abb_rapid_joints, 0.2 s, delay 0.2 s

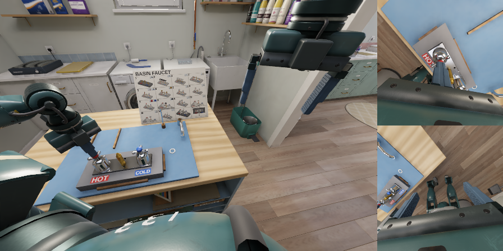R joints 128 25 -94 95 -55 99 -108, 386 -69 358, 0 0 -100, 0 -100 0, 110. L joints 86 110 -83 133 -88 91 -82, 249 426 142, 2 1 -100, 96 -26 1, 0. Torso joints 417. Base. Camera 107 25 494, 71 25 -65, 33 -94 0
T_ROB_R: MoveAbsJ [127.9,24.8,-94.2,95.1,-54.5,98.5,-108.4], vmax, fine, tool0;
T_ROB_R: g_MoveTo 110.0;
T_ROB_L: MoveAbsJ [86.1,109.7,-83.4,133.0,-87.7,90.7,-81.9], vmax, fine, tool0;
T_ROB_L: g_MoveTo 0.0;
Set_torso [417.2];
Set_base [0.0,0.0,0.0];

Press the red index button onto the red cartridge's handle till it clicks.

T_ROB_R: MoveAbsJ [128.1,24.8,-94.1,94.8,-54.4,98.8,-108.5], vmax, fine, tool0;
T_ROB_L: MoveAbsJ [86.1,109.5,-82.5,133.1,-86.7,91.7,-81.7], vmax, fine, tool0;
T_ROB_L: g_MoveTo 0.3;
Set_torso [415.6];
Set_base [0.2,0.0,0.0];
